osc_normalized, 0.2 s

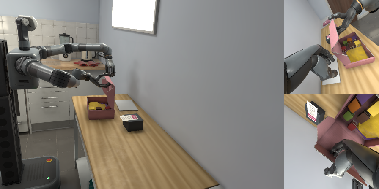R 597 -158 1084, 94 -6 34, 34 -3 -94, 55, tips 17 11 124, 27 83 125, 6 83 125, -16 83 121. L 653 86 1056, -7 2 -100, -21 98 3, 29, tips 16 -24 123, 26 -70 125, 6 -70 124, -15 -70 121. Base. Camera 254 -1598 1478, 38 87 -32, 92 -37 9

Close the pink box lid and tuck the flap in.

[-0.011, -0.036, 0.021, 0.010, 0.097, 0.001, -0.23, 0.002, 0.002, -0.001, -0.005, -0.004, 0.000, 0.000, -0.004, 0.000, 0.005, -0.004, 0.000, 0.004, -0.009, -0.012, 0.012, 0.054, 0.061, 0.29, 0.000, 0.009, 0.000, 0.001, -0.009, 0.000, 0.000, -0.010, 0.000, -0.001, -0.009, 0.000, 0.000, 0.000, 0.000]
